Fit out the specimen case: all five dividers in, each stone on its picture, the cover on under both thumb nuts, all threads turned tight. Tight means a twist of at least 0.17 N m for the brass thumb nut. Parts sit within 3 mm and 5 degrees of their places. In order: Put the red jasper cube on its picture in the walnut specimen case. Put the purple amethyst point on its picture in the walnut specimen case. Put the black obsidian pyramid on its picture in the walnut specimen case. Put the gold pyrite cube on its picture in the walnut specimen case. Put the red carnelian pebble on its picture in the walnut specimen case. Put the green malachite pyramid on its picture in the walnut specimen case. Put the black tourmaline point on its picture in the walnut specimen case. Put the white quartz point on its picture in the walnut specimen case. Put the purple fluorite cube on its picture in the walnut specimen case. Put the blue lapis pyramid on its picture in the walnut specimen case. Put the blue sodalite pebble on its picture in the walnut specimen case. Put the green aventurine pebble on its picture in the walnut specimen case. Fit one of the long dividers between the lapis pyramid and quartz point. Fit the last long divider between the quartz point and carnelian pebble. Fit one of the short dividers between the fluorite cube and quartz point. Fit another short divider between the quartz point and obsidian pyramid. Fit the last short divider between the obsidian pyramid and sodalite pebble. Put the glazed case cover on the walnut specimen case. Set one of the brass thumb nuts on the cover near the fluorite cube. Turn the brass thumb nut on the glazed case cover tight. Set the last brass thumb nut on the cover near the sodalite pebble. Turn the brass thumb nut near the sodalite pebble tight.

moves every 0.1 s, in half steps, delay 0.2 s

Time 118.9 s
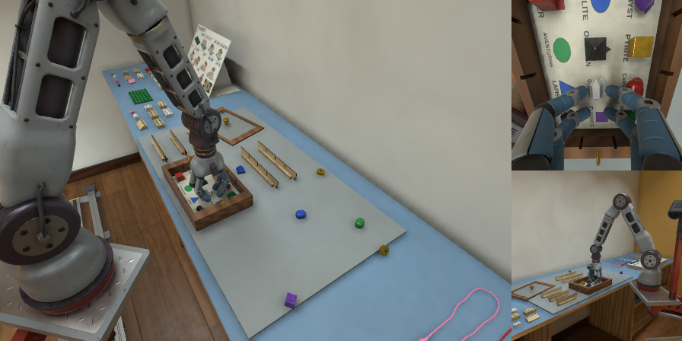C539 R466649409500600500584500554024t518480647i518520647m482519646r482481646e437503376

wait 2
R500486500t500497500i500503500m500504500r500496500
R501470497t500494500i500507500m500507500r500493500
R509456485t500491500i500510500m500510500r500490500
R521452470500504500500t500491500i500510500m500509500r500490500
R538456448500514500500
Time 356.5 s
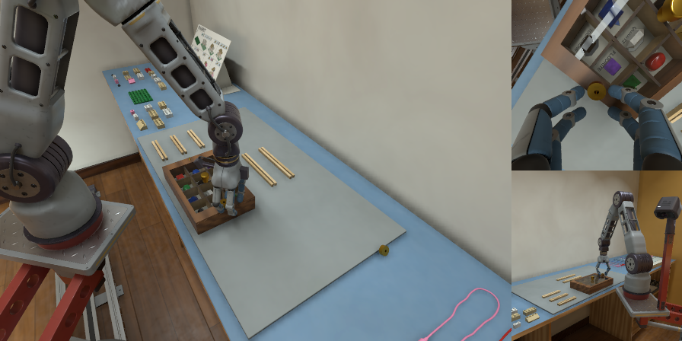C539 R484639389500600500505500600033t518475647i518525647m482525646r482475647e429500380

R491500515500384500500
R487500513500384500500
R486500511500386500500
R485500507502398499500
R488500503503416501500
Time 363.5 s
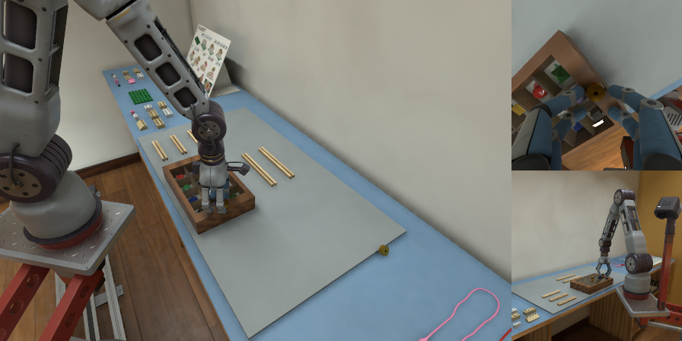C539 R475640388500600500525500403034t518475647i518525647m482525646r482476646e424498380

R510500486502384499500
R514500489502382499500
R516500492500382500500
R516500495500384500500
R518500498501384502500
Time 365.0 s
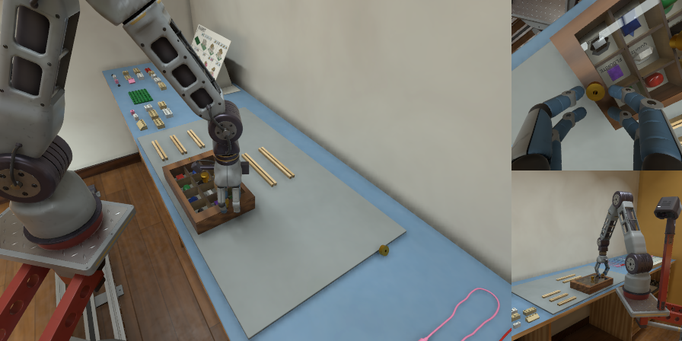C539 R483640391500600500465500594034t518475647i518525647m482525646r482476646e429500381

R489500512503384501500
R488500510502386499500
R485500507502398499500
R488500503500416500500
R493500500500450500500
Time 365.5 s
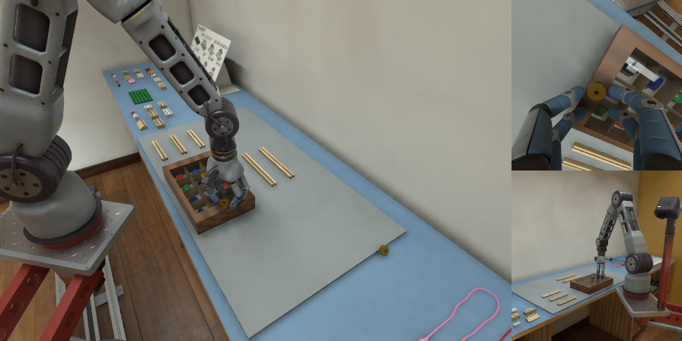C539 R480640394500600500404500527034t518475647i518525647m482525646r482476646e427500382

hold
hold
hold
R500500500500502500500t501505499i500496499m500497500r500503500
R502500499500506500500t501506499i500494499m500494500r500506500
R502500499500508500500t500506500i500495500r500504500
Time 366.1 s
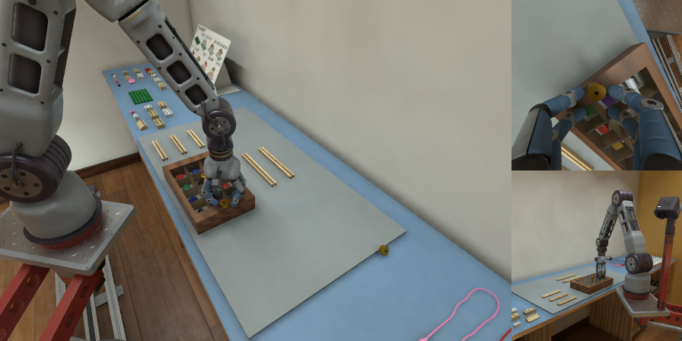C539 R479640394500600500400500506034t518475647i518525647m482525646r482476646e427499382

R503500501500514500500t500505500i500496500m500496500r500504500
R504500500500530500500t500505500i500496500m500496500r500504500
R508500497500552500500t500500499i500500501m500496500r500504500
R511500495498580501500t500502499i500497499m500498499r500502499
R514500492498604501500t500507498i500491497m500494498r500506498
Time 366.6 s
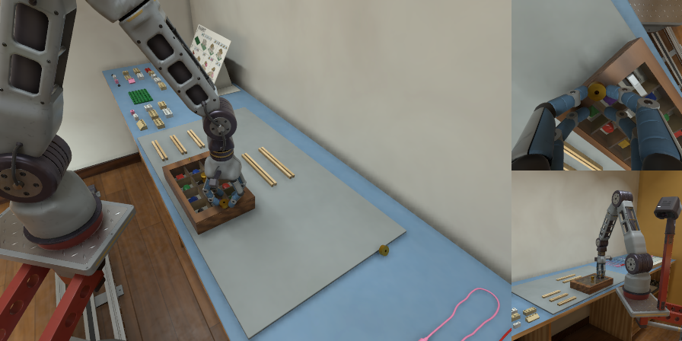C539 R480640393500600500405500530022t518481647i518520647m482517646r482483646e427500382

R513502487500614500500t500511496i500485494m500489495r500511495
R510500486500616500500t500512496i500484494m500489495r500511495
R507500484498616501500i500484494m500491497r500509497
R504500483498616501500m500496499r500504499
R501500483499616498500
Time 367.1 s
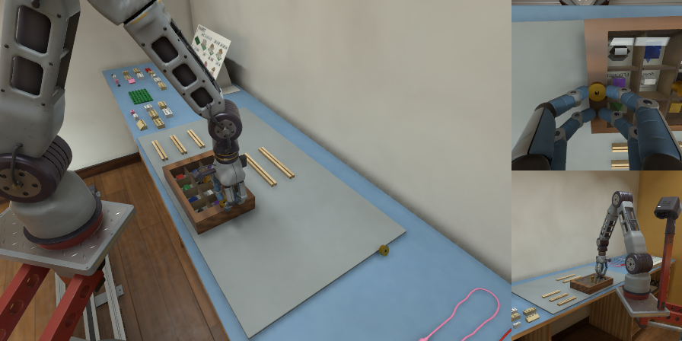C539 R483640391500600500466500594020t518482646i518519646m482507642r482493642e429501380

R497500483499616498500
R493500485498616501500
R492500486498616501500
R488500489500616500500
R486500492499616498500
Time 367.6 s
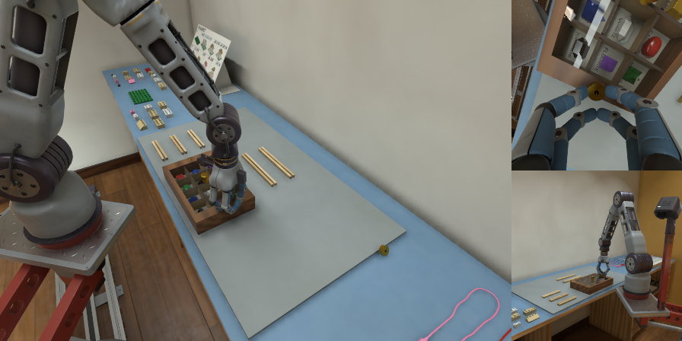C539 R482640386500600500566500575020t518482647i518518646m482506642r482493642e429500378

R483500496499616498500
R484500501500616500500
R485500502500616500500
R485500507498616501500
R488500510498616501500
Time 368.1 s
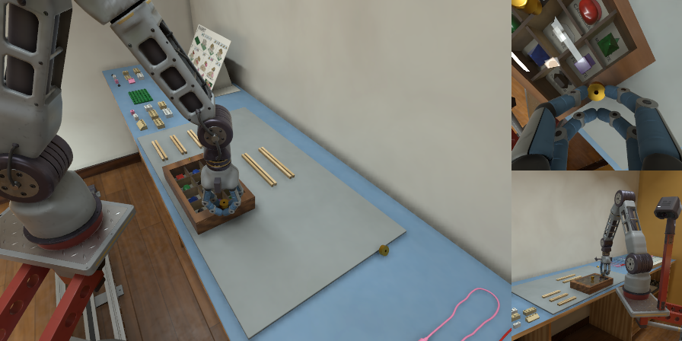C539 R478640385500600500597500477020t518482647i518518646m482506642r482493642e426499378

R489500512499616498500
R492500514499616498500
R496500517498616501500
R499500517498616501500
R503500517499616498500
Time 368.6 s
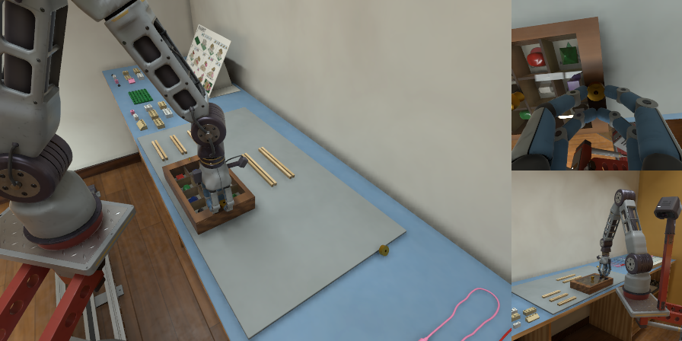C539 R475640388500600500526500403020t518481647i518518646m482506642r482493642e424498379

R508500516499616498500
R510502515498614501500
R512500511498602501500
R511500507500584500500
R507500503500550500500
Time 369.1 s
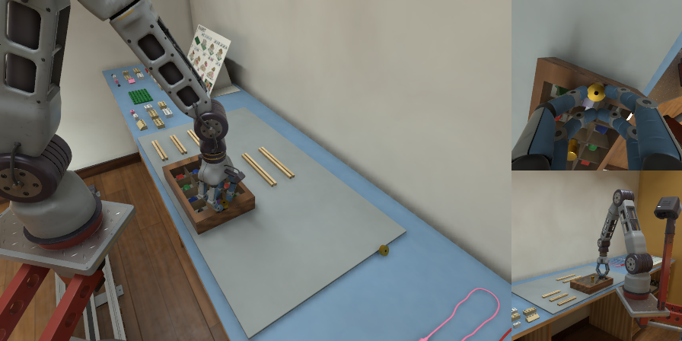C539 R476640392500600500429500430020t518482647i518518646m482506642r482493642e425499382

R503500501
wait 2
Rt500506498i500493498m500499500r500501500
Rt500499500i500499500m500499500r500501500
R502502499i500501500m500501500r500499500
Rt500499500
R500502500500500500500t500499500i500501500m500501500r500499500
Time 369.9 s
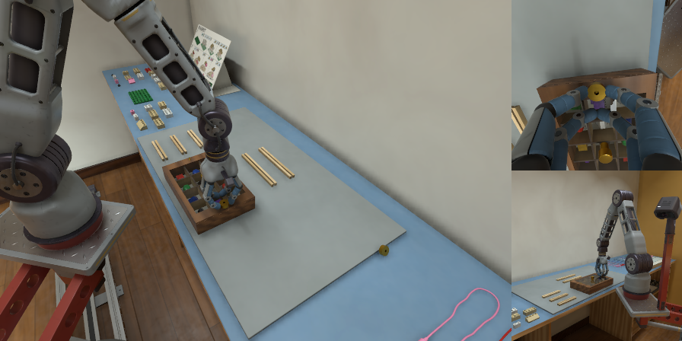C539 R477640393500600500411500455023t518480647i518520647m482507643r482493643e426499382

Rm500502500r500498500
Rt500495500i500505500m500506501r500494501
Rt500492500i500506500m500513502r500488502
Rm500513503r500487503
Rt501494500i500502500m500511503r500489503
hold
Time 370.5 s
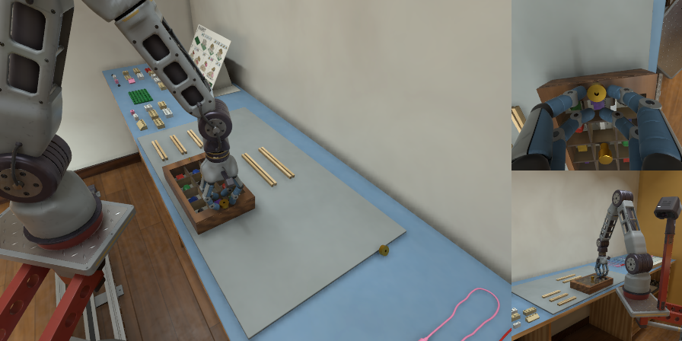C539 R477640393500600500411500455034t518475647i518525647m482516644r482484644e426499382

Rm500504501
Rt500501500i500499500r500498500
R500498500i500498500m500500499r500501500
Rt500506499i500492498m500493498r500507498
Rt500510497i500485495m500485495r500514495
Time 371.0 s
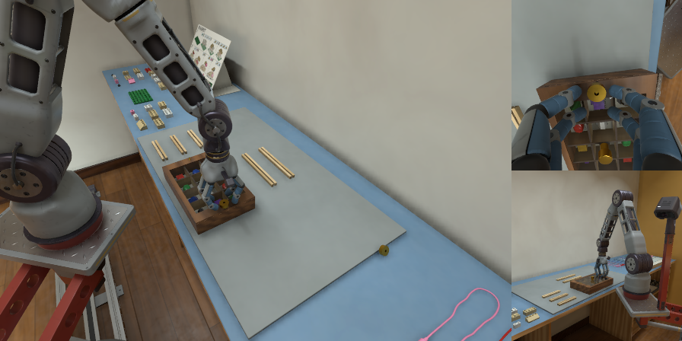C539 R477640393500600500411500455037t519472647i518525647m482524646r482476646e426499382

Rt500512496i500483494m500484495r500516494
Rt500499501i500506502m500507502r500493502
Rt500495502i500509502
Rt499494502i500510502
Rt500498501i500505501
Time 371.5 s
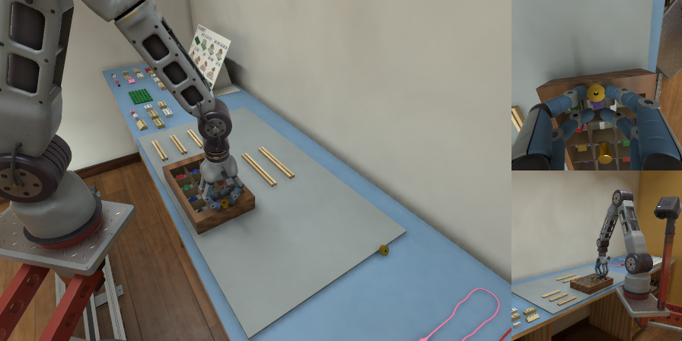C539 R477640393500600500411500455032t519476646i518524646m482522646r482478646e426499382

Ri500501500
Ri500498500
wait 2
R496500498500472500500
R492500495500440500500
R491500489500414500500
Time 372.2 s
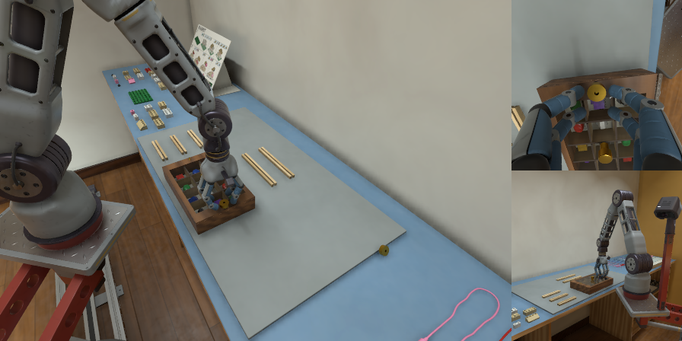C539 R477640393500600500418500442034t519475647i518525647m482525646r482475647e426499382

R492500486500398500500
R492500484502388499500
R494500483503386501500
R498500482501386502500
R502500485500386500500
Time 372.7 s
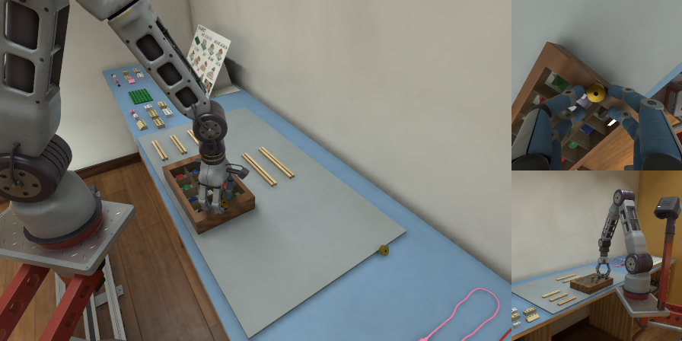C539 R475640389500600500502500400034t519475647i518525647m482525646r482475647e424498380

R508500486502386499500
R510500486502388499500
R513502487500388500500
R515500490500386500500
R516500495500386500500
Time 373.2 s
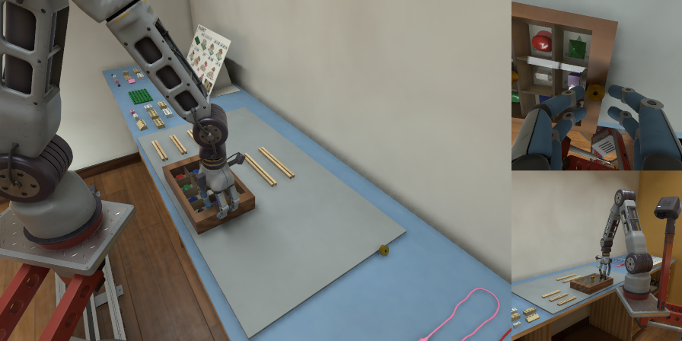C539 R477640385500600500582500443034t519475647i518525647m482525646r482475647e425498378

R517500497502386499500
R517500501502386499500
R517500504500386500500
R515500509500386500500
R513500513501386502500
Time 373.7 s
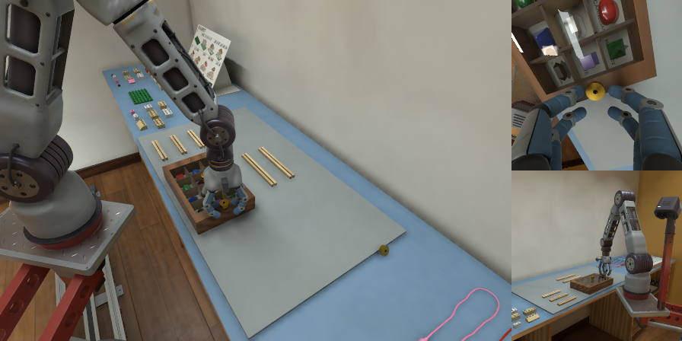C539 R481640385500600500590500544034t519475647i518525647m482525646r482475647e428500378

R510500515500388500500
R507500515502388499500
R505500516502386499500
R501500516500386500500
R496500517500386500500
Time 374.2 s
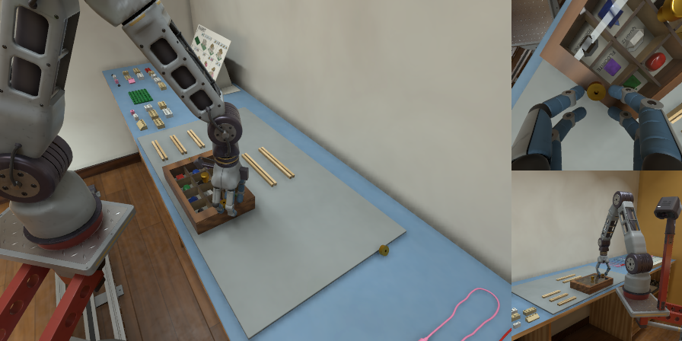C539 R484640389500600500495500600034t519475647i518525647m482525646r482475647e429501380

R493500516500386500500
R490500514502388499500
R487500513503390501500
R486500508501400502500
R489500505500418500500
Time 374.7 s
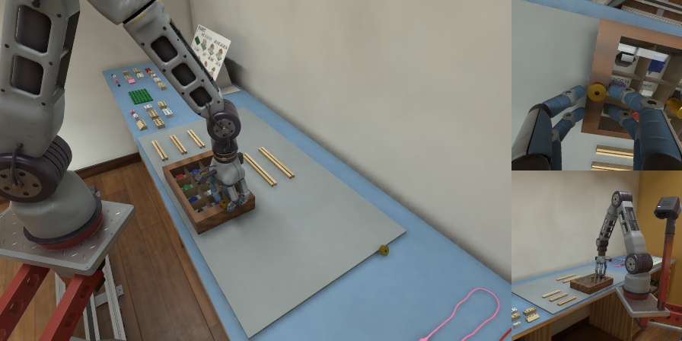C539 R481640393500600500412500547034t519475647i518525647m482525646r482475647e428500382

R494500501500452500500
R498500501
R500500500500498500500
hold
Rt500502500i500498500m500499500r500502500
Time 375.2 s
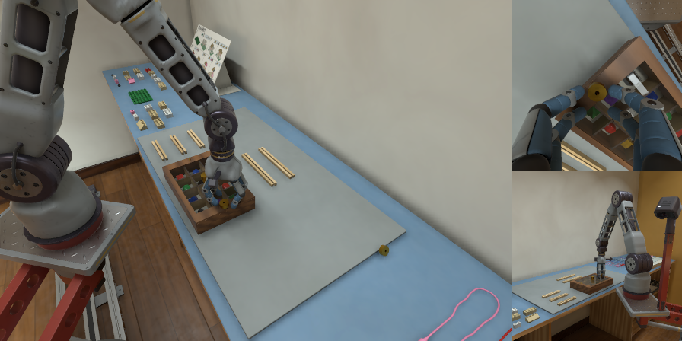C539 R480640393500600500402500519034t519475647i518525647m482525646r482475647e427500382

R500500500500502500500t500505500i500495500m500495500r500505500
R501500502t500505500i500495500
R501500502500502500500t500505500i500495500m500495500r500505500
Rt500505500i500495500m500495500r500505500
Rt500505500i500499500m500495500r500505500
Rt499500500m500495500r500505500
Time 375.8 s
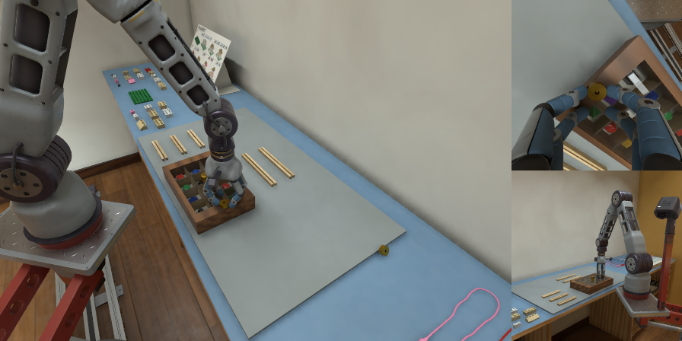C539 R480640393500600500402500520023t519481647i518520647m482520646r482481647e428500382

Rt500500499m500495500r500505500
Rm500495500r500505500
Rm500495500r500505500
Rm500495500r500505500
Rm500495500r500505500
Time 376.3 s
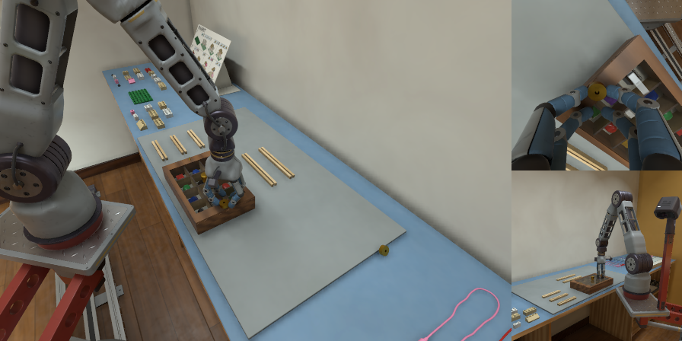C539 R480640393500600500402500520023t519481647i518521647m482512647r482489647e428500382

Rm500495500r500505500
Rm500495500r500505500
Rt500510496i500484494m500487493r500514493
Rt500521491i500469485m500473483r500527482
Rt500528485i500459476m500464472r500537471
R500500500500502500500i500461477m500465474r500535473
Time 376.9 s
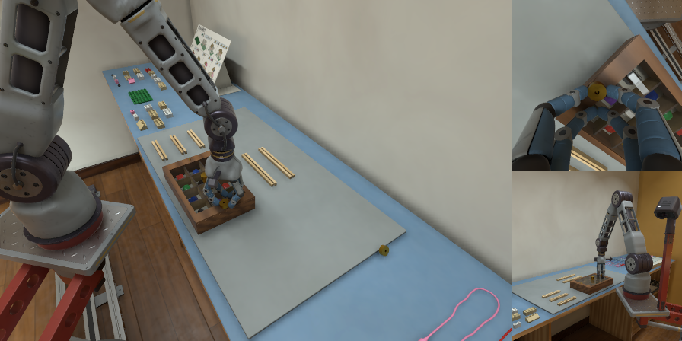C539 R480640394500600500402500520020t519482646i518519646m482506646r482495646e428500382

R502500499500516500500t500527485i500461477m500465474r500535474
R506498499500532500500t500527486
R508498497500550500500
R508498495500566500500
R509498492498580501500
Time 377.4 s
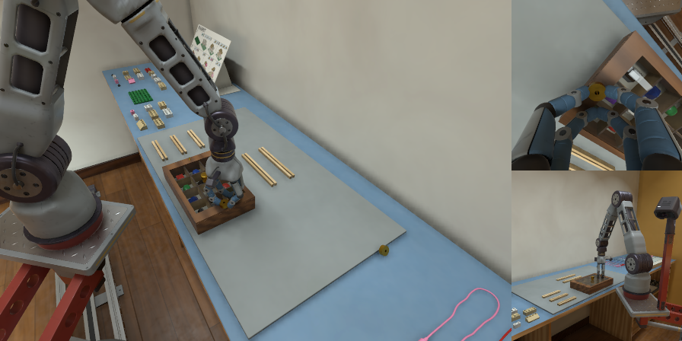C539 R481640393500600500409500541018t519484645i518518646m482505645r482496645e428500382

R511498491498590501500
R510498489497594499500
R506498487499594498500
R505498485500594500500
R503498486500594500500
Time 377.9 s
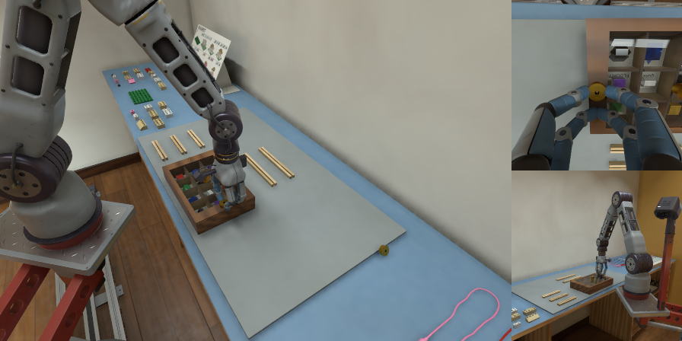C539 R483640391500600500459500591018t519484645i518518646m482505645r482496645e429501381

R500498486498596501500
R499498487498596501500
R495498489498594501500
R494498490499594498500
R491498489499596498500
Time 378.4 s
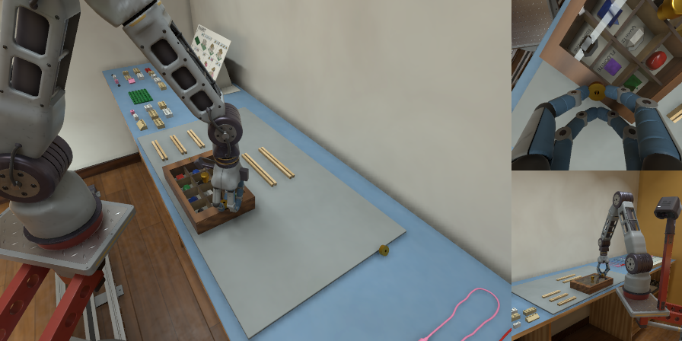C539 R483640387500600500552500585018t519483646i518518646m482505645r482496645e429500379

R490498492500596500500
R490498495500594500500
R488498496500594500500
R487498499500596500500
R487498501498594501500
